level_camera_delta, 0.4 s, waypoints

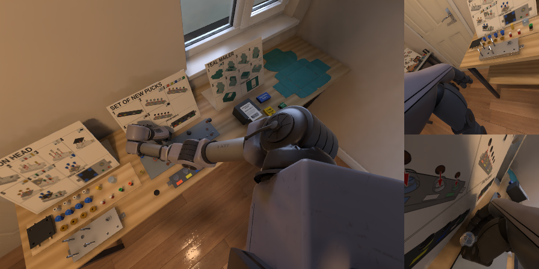R -218 839 380, 8 98 -17, 71 7 70, 28, tips 15 25 124, 22 68 126, 5 68 125, -11 40 66, -27 38 59. L -233 678 -322, 0 100 0, 97 0 -25, 96, tips 15 12 123, 26 -105 124, 5 -106 125, -16 -106 122, -40 -102 103. Base. Camera 865, 0 89 45, 100 0 0

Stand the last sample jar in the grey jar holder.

R500500500500500500478t500504501i500495500m500493500r500500500l500500499 L500500500t500500500 B500500500
